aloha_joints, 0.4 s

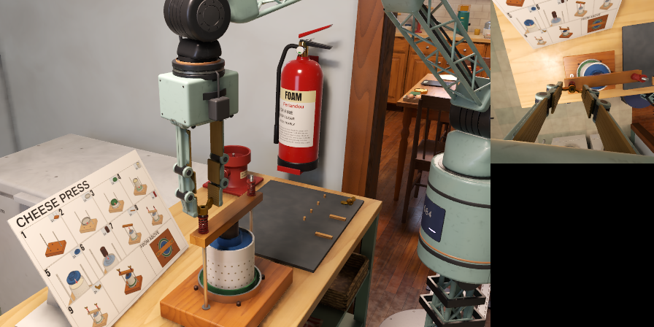R joints -28 48 57 -1 76 -99, 895 448 1173, 0 -1 -100, -80 -60 1, 50. Torso joints 155. Base. Camera 938 1283 1582, -14 -92 -38, -99 15 1
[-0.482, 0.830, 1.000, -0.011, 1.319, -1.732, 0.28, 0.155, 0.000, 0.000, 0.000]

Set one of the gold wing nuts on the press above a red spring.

[-0.480, 0.827, 1.009, -0.005, 1.306, -1.190, 0.34, 0.155, 0.000, 0.000, 0.000]
